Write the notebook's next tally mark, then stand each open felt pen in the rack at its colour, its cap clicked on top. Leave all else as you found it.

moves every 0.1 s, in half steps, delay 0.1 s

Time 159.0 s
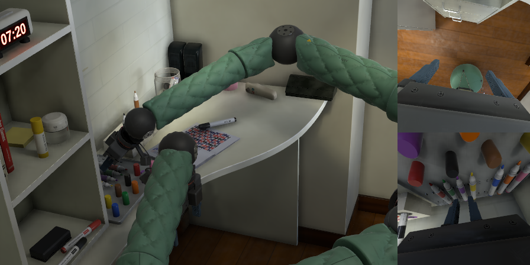C530 R414746633441577524462500407021e557672674 L478734537500600500544500590110e469695413

R502498503
R504498505
hold
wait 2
R497506502
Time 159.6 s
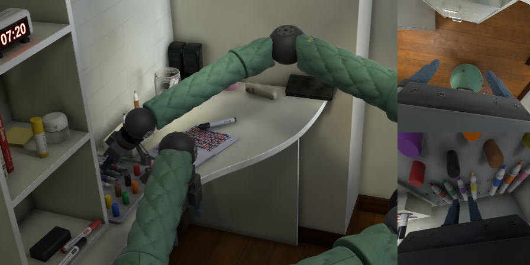C530 R414746633441577524462500407021e557673674 L478734538500600500544500590110e469695413

R491514504
R480528510
R473534514
R473536514
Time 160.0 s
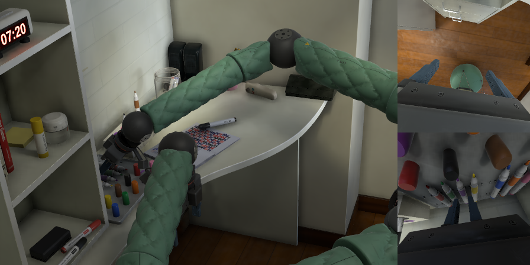C530 R410751635441577524462500407021e556675673 L478734538500600500544500590110e469695413

R478530511
R487516507
R494508505
hold
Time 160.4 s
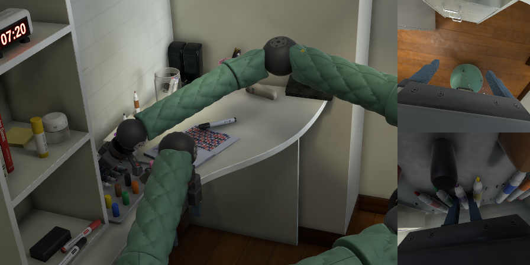C530 R406756637441577524462500407021e552680671 L478734538500600500544500590110e469695414

hold
hold
R503496500500500500479
hold
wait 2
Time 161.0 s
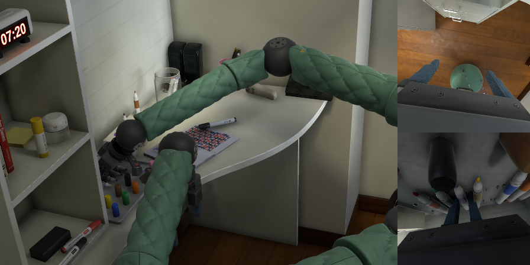C530 R406757637441577524462500407015e552680670 L478734538500600500544500590110e469695413

hold
R501488502498502501500
R501474502497504502500e491500491
R502452503487512507500e499494498
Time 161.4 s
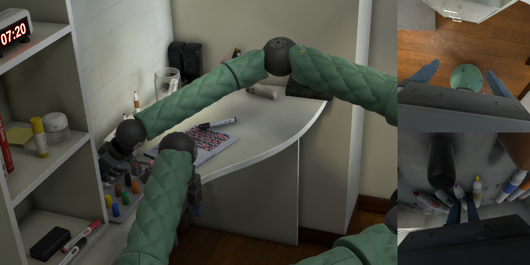C530 R406756637441577524462499408015e552680670 L478734538500600500544500590110e469695413

R505436504475522510500e507498507
R505426511457534516500e519510519
R507424520447544519500e521514522
R509426533440550519500e527520527
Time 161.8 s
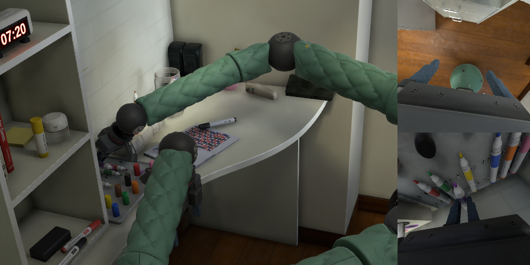C530 R406743638438576519446477419015e555678673 L478734537500600500544500590110e469695414

R511430536437552519500e527524527
R514438547436552514500e530528528
R514442554435552513500e529528526
R516450560435550513500
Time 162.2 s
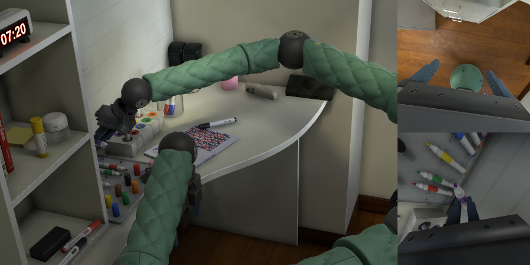C530 R408730647435575508428442462015e564680681 L478734538500600500544500590110e469695413

R517456561435550510500
R521462566433548507500
R519466568432548505500e527534520
R519474570434548504500e522532516
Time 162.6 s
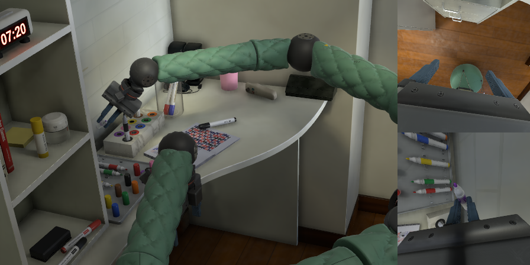C530 R411722660431573497428433519015e572685687 L478734538500600500544500590110e469695413

R520480572434548501500e523534515
R521492574432548498500e519542513
R520500572430546496500e517542510
R519522563431544493500e511550505
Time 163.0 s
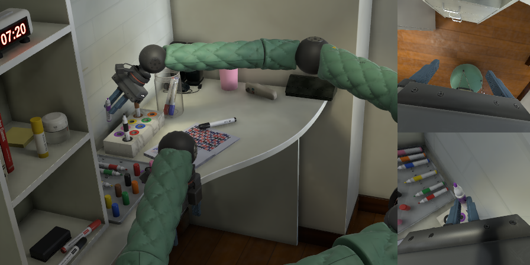C530 R415719674429569487444455569015e580690692 L478734538500600500544500590110e469694413

R517532554434542494500e505550504
R511540536445536493500
R508546521461526494500
R503534508478514496500
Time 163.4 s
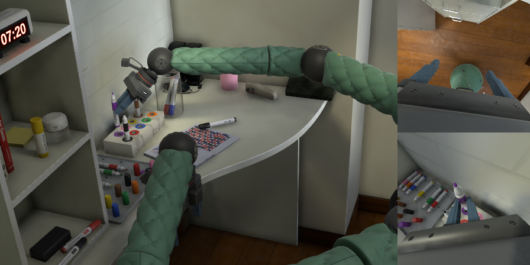C530 R417727684427565478465493594015e584698695 L478734538500600500544500590110e469695413

R504520502490506500500
R503506498
hold
hold
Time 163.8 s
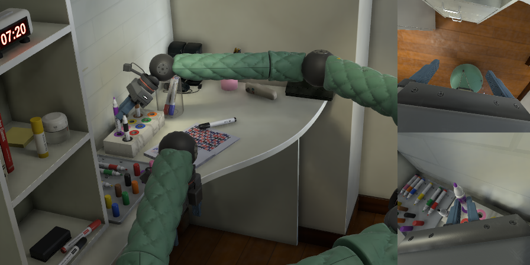C530 R418731685427564476470500595015e585702695 L478734538500600500544500590110e469695413

hold
hold
R500496497
R499494496
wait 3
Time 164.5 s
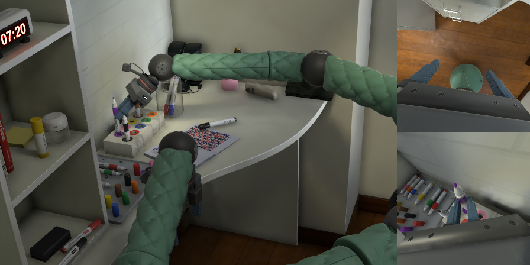C530 R417731685427564476469500595015e585702695 L478734538500600500544500590110e469695413

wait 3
R504498499
R504502499499500498500
R503506500
R502508499
R502510499
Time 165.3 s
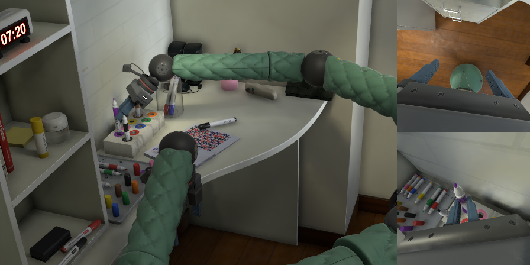C530 R418732685427564476469501595015e585703695 L478734538500600500544500590110e469695413

R502508499
R502510499
R502508499
R502510499
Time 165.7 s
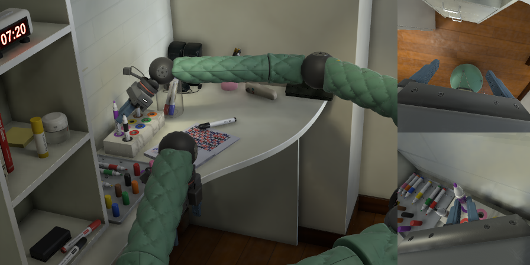C530 R418734685427564476469501595015e585704694 L478734538500600500544500590110e469695413

R502508499
R503510498
R503508498e484506492
R502510499
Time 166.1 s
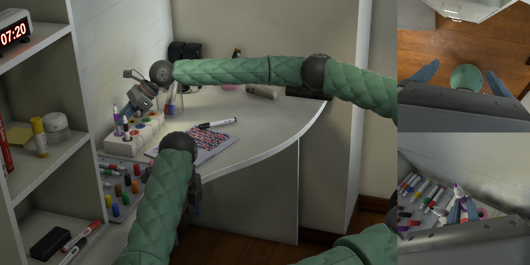C530 R418737685427564476469501595015e585705694 L478734538500600500544500590110e469695413

R502506499
R502510499
R502508499
R502508499
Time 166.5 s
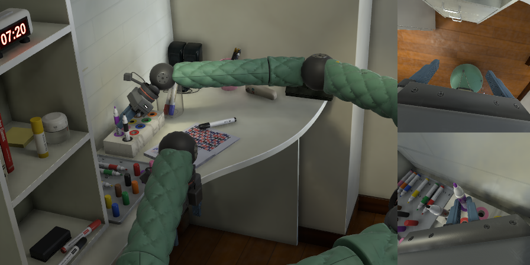C530 R418740685427564476469501595015e585705694 L478734538500600500544500590110e469695413

hold
hold
hold
R502496499500502500510
R502496499500502500506
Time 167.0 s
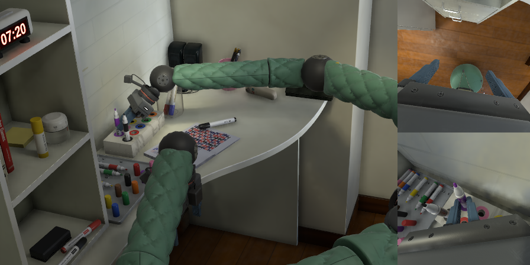C530 R417741685427564476469501595015e585706694 L478734538500600500544500590110e469695413

hold
hold
R504494499
R511486502
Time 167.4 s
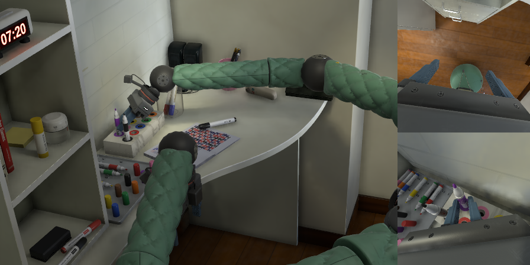C530 R417741685427564477470501595021e585706694 L478734538500600500544500590110e469695413

R521474505503498500500
R532450507511494502500
R537426507522486504500
R534400500539474506500e513452508
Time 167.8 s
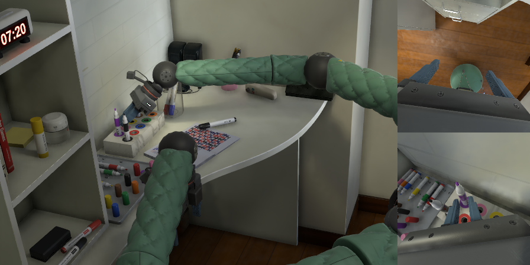C530 R421736686427565477469498595021e588704696 L478734538500600500544500590110e469695413

R529382489553466508500e504436505
R520376470562460507500
R516386454565458505500
R508392430567454504500
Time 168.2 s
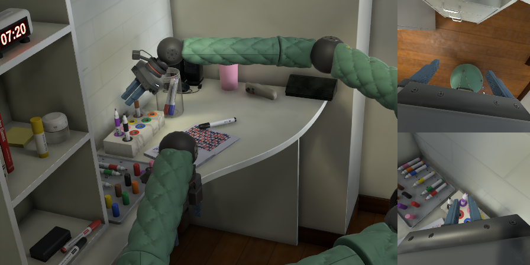C530 R427715684428568484450466580021e593692699 L478734538500600500544500590110e469695413

R503412412566454502500e462438478
R494438393564454500500e449442470
R488462381566454499500e443450465
R482496377565454497500e435468461
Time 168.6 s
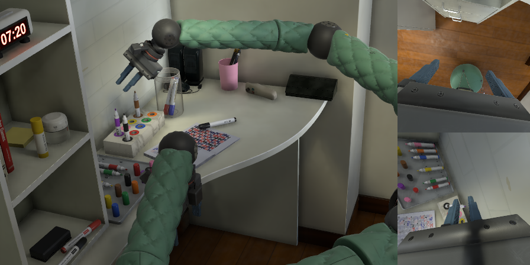C530 R427697667430572494432437537021e588678696 L478734538500600500544500590110e469695413

R478522380565452495500e428474456
R473550388564450493500e423486452
R471568402562452490500e424492449
R472588417561452488500e424504449
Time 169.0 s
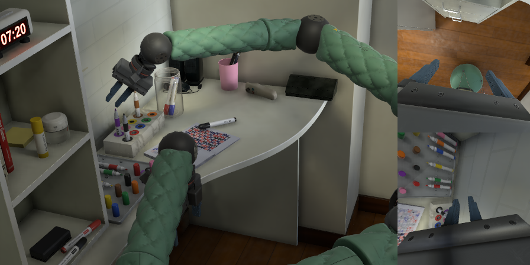C530 R422701644433574505427435481021e577671688 L478734538500600500544500590110e469695414

R472600431561452488500e426514450
R472610451558452485500e432518451
R474620464559450482500e434522449
R476618480556452482500e438526451
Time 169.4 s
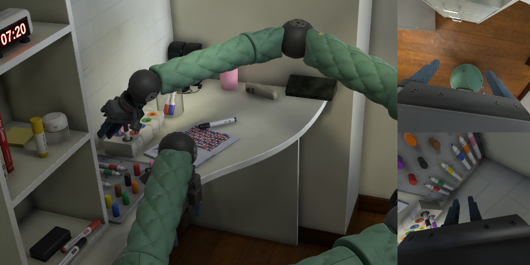C530 R416721629437576515437460434021e563671679 L478734538500600500544500590110e469695413

R481604491550458484500e447528457
R488578497538468487500e457524465
R494546502524480492500
R500518503509490496500
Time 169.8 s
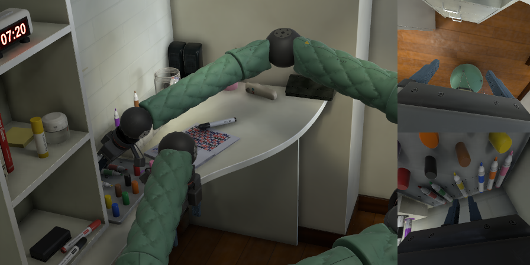C530 R411743626440577523458495409021e554674671 L478734538500600500544500590110e469695414

hold
R503496500500500500500
hold
hold
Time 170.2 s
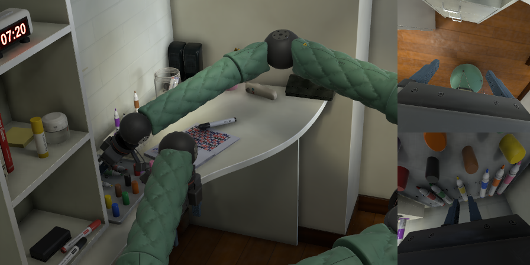C530 R411746626441577524462500407021e553674671 L478734538500600500544500590110e469695414

hold
hold
R504496502
R505498504
hold
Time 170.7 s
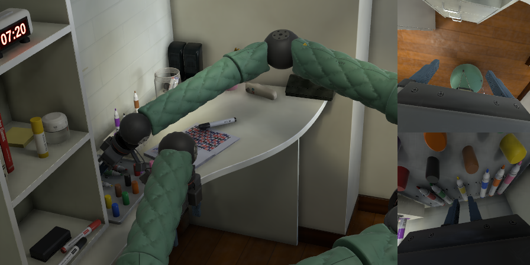C530 R411746626441577524462500407021e553674671 L478734537500600500544500590110e469695414

hold
hold
R497504502
R489512505
R480526510
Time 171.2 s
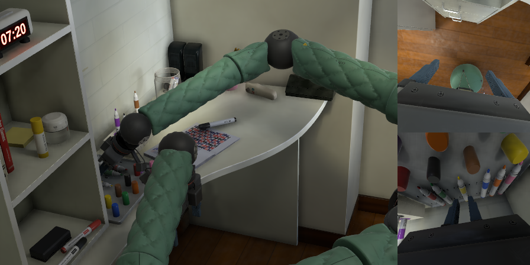C530 R411747626441577524462500407021e553675671 L478734538500600500544500590110e469695414

R473536514
R473536514
R478528511
R487516507
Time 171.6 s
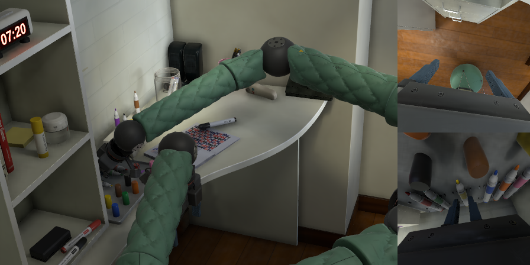C530 R405754629441577524462500407021e550680668 L478734538500600500544500590110e469695414

R494508505
R498500504
hold
hold
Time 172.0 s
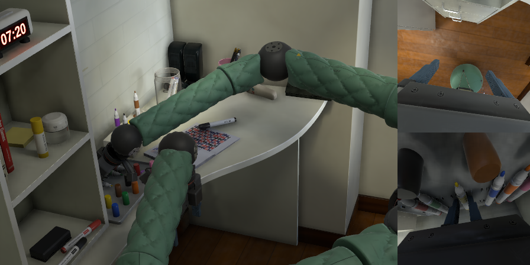C530 R403757630441577524462500407021e548682667 L478734538500600500544500590110e469695414

hold
R503496500500500500479
hold
hold
hold
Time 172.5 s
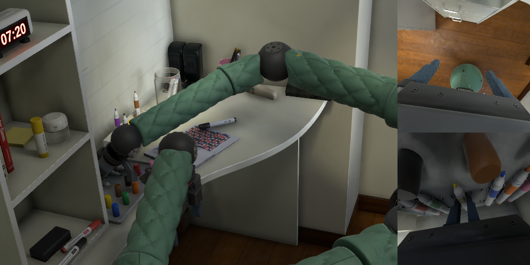C530 R403757630441577524462500407015e548682667 L478734538500600500544500590110e469695414

R503490500
R503480500498502501500
R504460502494510505500e495492494
R506434505483522510500
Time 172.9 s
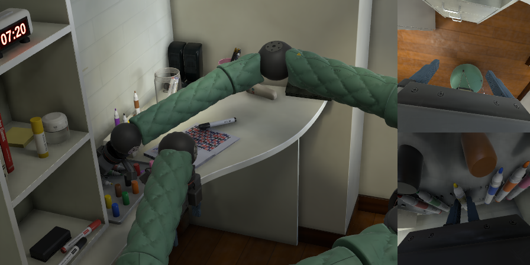C530 R403755630441577524461499408015e548681667 L478734538500600500544500590110e469695414

R509410513471538514500
R514402522460552519500
R519400533452562525500e524496522
R527404547448564528500e532500531
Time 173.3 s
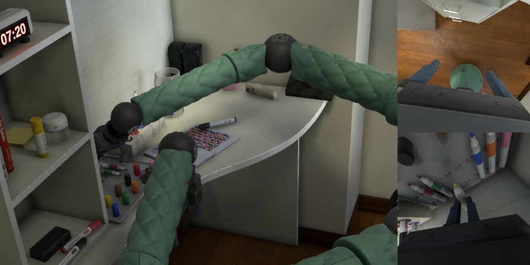C530 R405737633439575525438475426015e552677670 L478734538500600500544500590110e469695414

R533410560446566527500e539506536
R538422569447564526500e539512536
R539432578447564526500e543520538
R543440583446564527500e549524541
